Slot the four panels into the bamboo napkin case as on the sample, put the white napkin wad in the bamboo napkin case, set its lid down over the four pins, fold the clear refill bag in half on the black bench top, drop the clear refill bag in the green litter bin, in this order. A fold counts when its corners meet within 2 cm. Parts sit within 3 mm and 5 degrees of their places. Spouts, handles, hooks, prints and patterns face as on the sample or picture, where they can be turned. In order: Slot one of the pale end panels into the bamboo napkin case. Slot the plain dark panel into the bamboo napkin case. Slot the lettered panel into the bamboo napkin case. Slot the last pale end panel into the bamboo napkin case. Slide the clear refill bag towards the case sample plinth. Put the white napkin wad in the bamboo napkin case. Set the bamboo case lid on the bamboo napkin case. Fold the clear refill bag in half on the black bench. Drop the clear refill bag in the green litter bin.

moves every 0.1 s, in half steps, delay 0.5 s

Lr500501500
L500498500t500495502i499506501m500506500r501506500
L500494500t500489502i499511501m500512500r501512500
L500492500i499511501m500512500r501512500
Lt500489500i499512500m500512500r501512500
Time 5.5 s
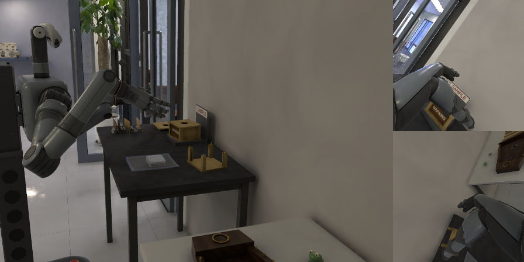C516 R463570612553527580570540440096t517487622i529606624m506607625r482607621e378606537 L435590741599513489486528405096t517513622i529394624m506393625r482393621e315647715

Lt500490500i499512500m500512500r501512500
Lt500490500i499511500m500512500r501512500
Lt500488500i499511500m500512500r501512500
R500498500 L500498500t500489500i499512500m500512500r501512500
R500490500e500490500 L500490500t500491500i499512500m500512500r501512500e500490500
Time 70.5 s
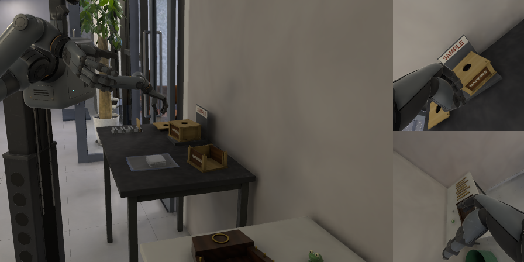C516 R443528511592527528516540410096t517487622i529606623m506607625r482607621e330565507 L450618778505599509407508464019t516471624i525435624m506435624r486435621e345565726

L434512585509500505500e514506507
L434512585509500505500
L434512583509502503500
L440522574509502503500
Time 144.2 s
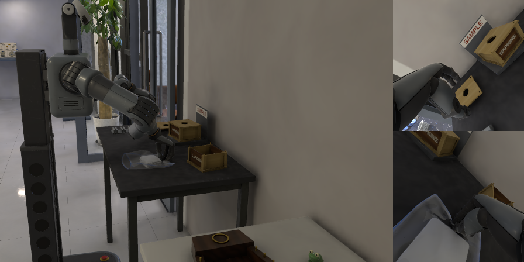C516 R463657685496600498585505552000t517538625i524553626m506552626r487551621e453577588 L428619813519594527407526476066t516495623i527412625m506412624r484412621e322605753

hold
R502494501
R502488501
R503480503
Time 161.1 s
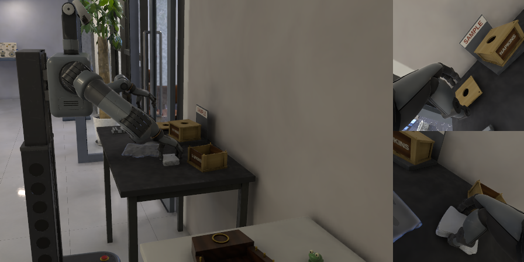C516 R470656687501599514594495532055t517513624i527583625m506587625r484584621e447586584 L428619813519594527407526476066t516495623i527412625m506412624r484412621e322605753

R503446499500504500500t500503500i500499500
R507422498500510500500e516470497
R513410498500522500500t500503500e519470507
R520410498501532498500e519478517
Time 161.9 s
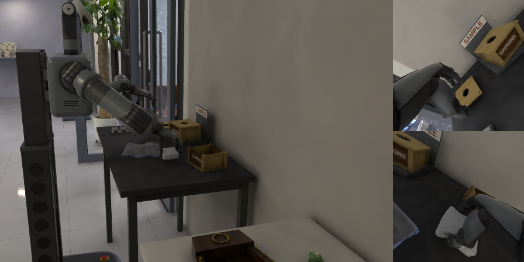C516 R471645687501599515596495529057t517510624i527583625m506584625r484580622e449582583 L428619813519594527407526476066t516495623i527412625m506412624r484412621e322605753

R543486494499536497500
R543496492498536499500t499503500e508502532
R544498495499536497500e509502535
R544498495501538498500e506504536
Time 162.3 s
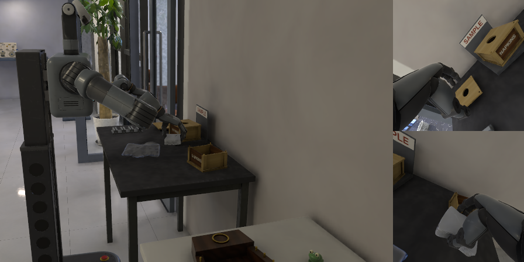C516 R476628686506599513600494504058t517509624i527583625m506584625r484580622e452579587 L428619813519594527407526476066t516495623i527412625m506412624r484412621e322605753

R544498495501538498500t500504500
R545498493499536497500
R545498493499536497500
R545498493499536497500
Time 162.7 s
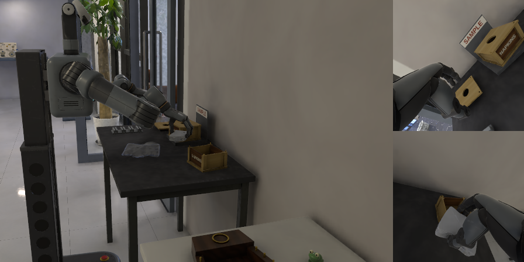C516 R486624684510599510596493474059t517509624i527583625m506584625r484580622e454580596 L428619813519594527407526476066t516495623i527412625m506412624r484412621e322605753

R545498493498536499500
R545498493498536499500
R544498495501536498500
R543498494501536498500e504490544
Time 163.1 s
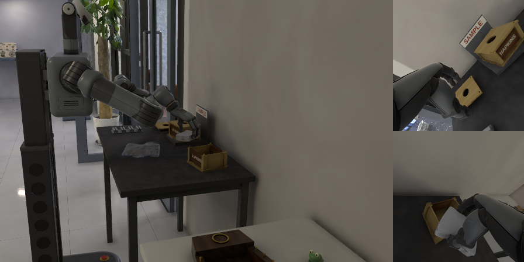C516 R496624683514599506585491448059t517508624i527583625m506584625r484580622e455582604 L428619813519594527407526476066t516495623i527412625m506412624r484412621e322605753

R541506493499534497500e502490543
R536512496499528497500e500494542
R522520497501518498500
R510522497501508498500
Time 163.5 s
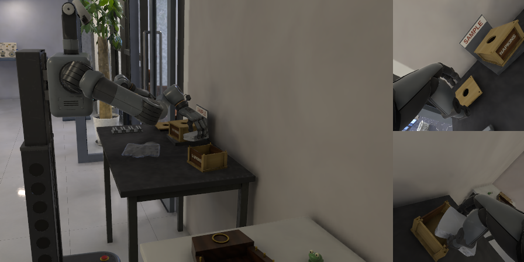C516 R506623681516599501567490427059t517508624i527583625m506584625r484580622e455582614 L428619813519594527407526476066t516495623i527412625m506412624r484412621e322605753

R503516499
hold
R500500500
hold
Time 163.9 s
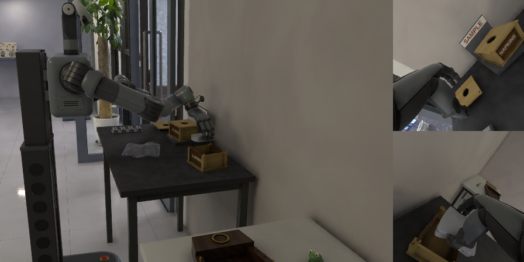C516 R514625680517599497550489414059t517508624i527583625m506584625r484580622e455580621 L428619813519594527407526476066t516495623i527412625m506412624r484412621e322605753

hold
R502508501
R503520503
R504536506500498500500
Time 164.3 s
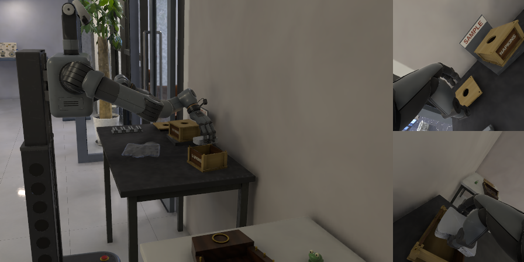C516 R515628680517598497547489412059t517508624i527583625m506584625r484580622e455581623 L428619813519594527407526476066t516495623i527412625m506412624r484412621e322605753

R506550506
R502556505
R502558501
R500554500
R500546500e492508512
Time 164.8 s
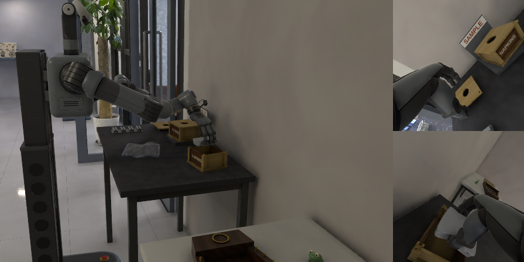C516 R516631681517598497547489412059t517508624i527583625m506584625r484580622e454582625 L428619813519594527407526476066t516495623i527412625m506412624r484412621e322605753

R498536499
R500526500
R498520499
R498512499
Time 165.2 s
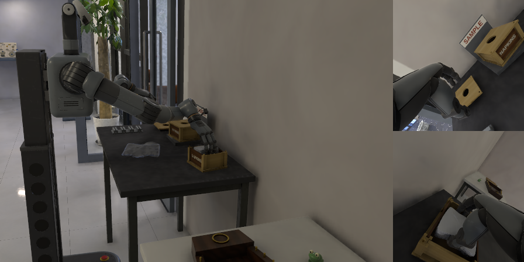C516 R517642681517598497547489413059t517508624i527583625m506584625r484580622e452585627 L428619813519594527407526476066t516495623i527412625m506412624r484412621e322605753

R500506500
hold
hold
hold
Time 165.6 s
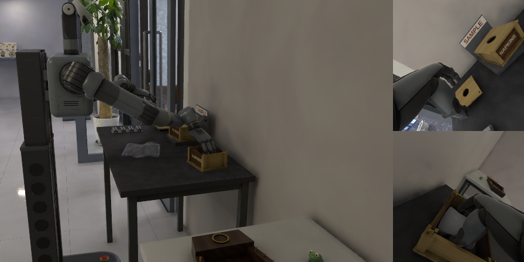C516 R517651681517598497547489413059t517508624i527583625m506584625r484580622e450587630 L428619813519594527407526476066t516495623i527412625m506412624r484412621e322605753

Rt500503500i500500499m500501500r500499500
Rt500498500i500505500m500505500r499506500
Rt500492500i501510500m500509500r499513500
Rt500491500i501510501m500510500r499514499
